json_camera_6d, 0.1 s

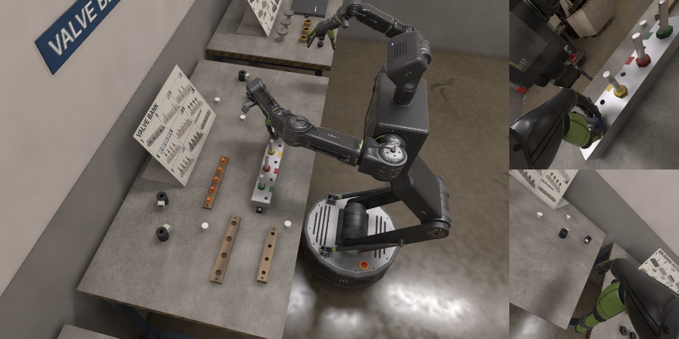R 308 -571 1683, 2 60 80, -97 -18 15, 96, tips 15 -12 123, 23 106 124, 6 106 125, -10 40 66, -21 39 60. L 86 -148 1550, 2 60 80, -82 -45 36, 18, tips 14 -29 124, 23 -59 125, 6 -65 125, -10 -43 56, -22 -42 51. Base. Camera 1212, -1 -61 -80
{"right": {"position": [0.308, -0.571, 1.683], "rotation": [-0.236, 0.777, -0.584, -0.972, -0.179, 0.154], "gripper": 0.096, "thumb": [0.015, -0.012, 0.123], "index": [0.023, 0.106, 0.124], "middle": [0.006, 0.106, 0.125], "ring": [-0.010, 0.040, 0.066], "little": [-0.021, 0.039, 0.060]}, "left": {"position": [0.086, -0.148, 1.550], "rotation": [-0.577, 0.658, -0.484, -0.816, -0.450, 0.362], "gripper": 0.018, "thumb": [0.014, -0.029, 0.124], "index": [0.023, -0.059, 0.125], "middle": [0.006, -0.065, 0.125], "ring": [-0.010, -0.043, 0.056], "little": [-0.022, -0.042, 0.051]}, "base": [0.000, 0.000, 0.000]}

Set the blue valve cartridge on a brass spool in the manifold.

{"right": {"position": [0.309, -0.572, 1.683], "rotation": [-0.236, 0.777, -0.583, -0.972, -0.180, 0.154], "gripper": 0.096, "thumb": [0.015, -0.012, 0.123], "index": [0.023, 0.106, 0.124], "middle": [0.005, 0.106, 0.125], "ring": [-0.010, 0.040, 0.066], "little": [-0.021, 0.039, 0.060]}, "left": {"position": [0.086, -0.148, 1.551], "rotation": [-0.563, 0.662, -0.495, -0.826, -0.442, 0.349], "gripper": 0.003, "thumb": [0.014, -0.038, 0.122], "index": [0.022, -0.056, 0.124], "middle": [0.006, -0.058, 0.123], "ring": [-0.010, -0.043, 0.056], "little": [-0.021, -0.041, 0.051]}, "base": [0.000, 0.000, 0.000]}
